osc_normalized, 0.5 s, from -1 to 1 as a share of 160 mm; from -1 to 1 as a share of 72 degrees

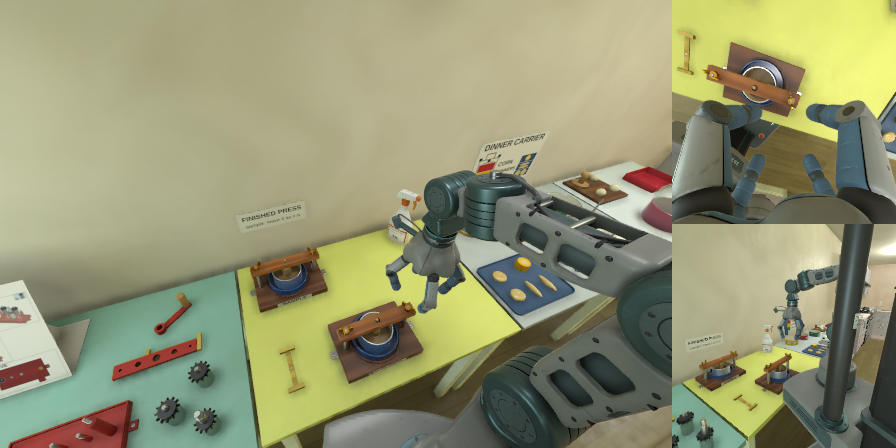R 396 -13 989, 0 0 -100, -6 -100 0, 85, tips 0 -52 158, 52 0 158, 0 52 157, -52 0 158. Base. Camera 23 166 1520, 74 3 -68, 4 -100 0

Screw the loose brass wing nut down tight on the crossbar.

done
